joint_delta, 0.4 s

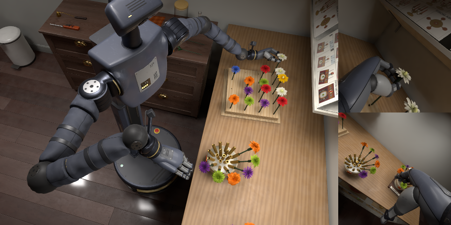R joints 91 70 -66 128 -93 77 -150, 442 -220 1240, 0 -1 -100, 87 49 0, 96, tips 15 -12 123, 21 106 124, 4 106 125, -13 107 122, -28 104 102. L joints -23 61 -2 64 101 32 61, 431 760 973, 99 6 -15, 5 -100 -4, 5, tips 15 -36 124, 23 -57 125, 6 -56 125, -10 -41 57, -22 -42 51. Torso joints 818. Base. Camera 650 -461 2076, -36 40 -84, 75 66 -1

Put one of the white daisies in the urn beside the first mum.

R500501500500500500500500t500500500 L244524733702614564397495t501489497i499505498m500505498r500499499l500500500 B500500500
